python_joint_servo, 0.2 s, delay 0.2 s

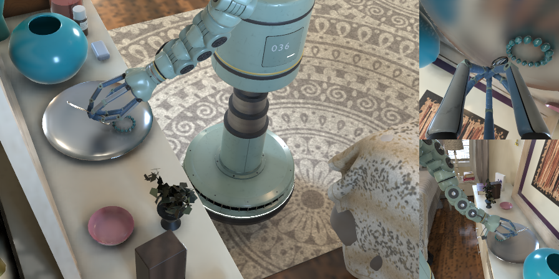R joints 77 21 -30 29 58 -12 -45, 144 -585 47, -14 -80 -58, 91 -34 25, 0, tips 0 -3 190, -10 3 179, 3 4 190, -5 7 192, -9 -3 193. Torso joints 229. Camera 1287 -854 1275, -58 32 -75, 42 90 6
arm.servo_j([1.339, 0.365, -0.522, 0.508, 1.017, -0.214, -0.793])
arm.gripper.move(0.000)
arm.move_thumb(0.000, -0.003, 0.190)
arm.move_index(-0.010, 0.003, 0.179)
arm.move_middle(0.003, 0.004, 0.190)
arm.move_ring(-0.005, 0.007, 0.192)
arm.move_little(-0.009, -0.003, 0.193)
torso.move(0.229)

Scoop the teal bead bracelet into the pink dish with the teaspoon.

arm.servo_j([1.314, 0.367, -0.516, 0.508, 1.046, -0.208, -0.808])
arm.move_thumb(0.000, 0.008, 0.184)
arm.move_index(0.008, -0.003, 0.189)
arm.move_middle(0.000, 0.000, 0.188)
arm.move_ring(0.006, -0.006, 0.185)
arm.move_little(-0.004, -0.001, 0.190)
